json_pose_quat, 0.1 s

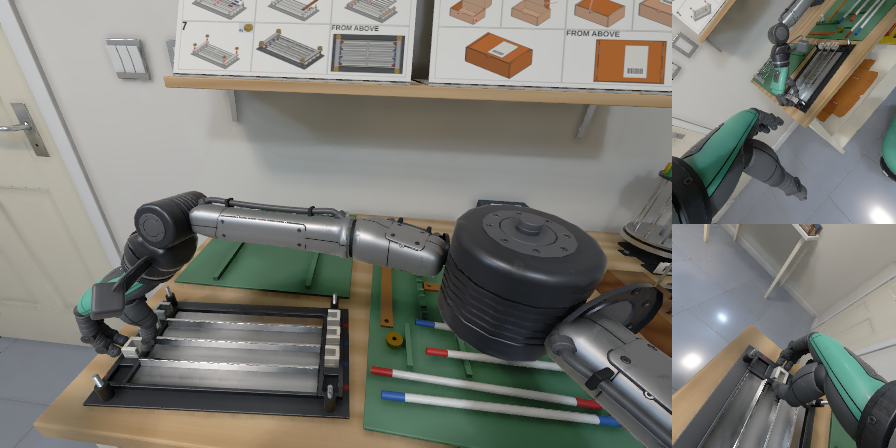R 504 239 848, 0 0 -100, 8 100 0, 24, tips 15 27 124, 24 66 125, 6 67 125, -10 41 66, -21 39 60. L 305 387 1011, 0 1 -100, -86 50 1, 96, tips 15 12 123, 21 -106 124, 4 -106 125, -13 -107 122, -28 -104 102. Base. Head -6 14. Camera 217 -10 1197, 86 -10 -49, -10 -99 3
{"right": {"position": [0.504, 0.239, 0.848], "rotation": [0.002, 0.042, 0.999, 0.001], "gripper": 0.024, "thumb": [0.015, 0.027, 0.124], "index": [0.024, 0.066, 0.125], "middle": [0.006, 0.067, 0.125], "ring": [-0.010, 0.041, 0.066], "little": [-0.021, 0.039, 0.060]}, "left": {"position": [0.305, 0.387, 1.011], "rotation": [0.000, -0.498, 0.867, 0.003], "gripper": 0.096, "thumb": [0.015, 0.012, 0.123], "index": [0.021, -0.106, 0.124], "middle": [0.004, -0.106, 0.125], "ring": [-0.013, -0.107, 0.122], "little": [-0.028, -0.104, 0.102]}, "base": [0.000, 0.000, 0.000], "head": [-0.105, 0.243]}

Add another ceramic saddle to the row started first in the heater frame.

{"right": {"position": [0.505, 0.237, 0.871], "rotation": [0.002, 0.047, 0.999, 0.001], "thumb": [0.015, 0.028, 0.124], "middle": [0.006, 0.066, 0.125], "ring": [-0.010, 0.040, 0.066], "little": [-0.021, 0.039, 0.059]}, "left": {"position": [0.304, 0.386, 1.011]}}
